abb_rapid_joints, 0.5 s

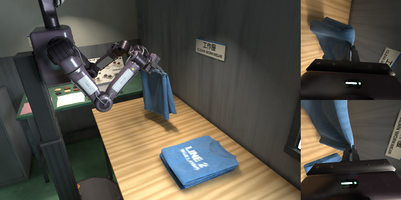R joints 23 2 -6 110 -58 -84 149, 602 -114 426, 71 10 -70, 70 10 71, 6. L joints 29 13 -33 112 -28 -95 -21, 576 73 425, 70 10 -71, 70 10 71, 5. Torso joints 944. Base. Camera 98 -1240 842, 31 84 -44, 92 -38 -6
T_ROB_R: MoveAbsJ [22.6,2.3,-6.3,110.2,-57.8,-83.8,148.7], vmax, fine, tool0;
T_ROB_R: g_MoveTo 6.4;
T_ROB_L: MoveAbsJ [28.8,13.2,-32.7,112.0,-28.3,-95.2,-21.1], vmax, fine, tool0;
T_ROB_L: g_MoveTo 4.6;
Set_torso [943.8];
Set_base [0.0,0.0,0.0];

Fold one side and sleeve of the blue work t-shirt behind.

T_ROB_R: MoveAbsJ [20.5,8.7,-21.7,114.2,-40.2,-85.6,149.2], vmax, fine, tool0;
T_ROB_R: g_MoveTo 0.0;
T_ROB_L: MoveAbsJ [18.0,18.2,-24.5,120.6,-30.2,-90.8,-25.3], vmax, fine, tool0;
T_ROB_L: g_MoveTo 2.9;
Set_torso [944.8];
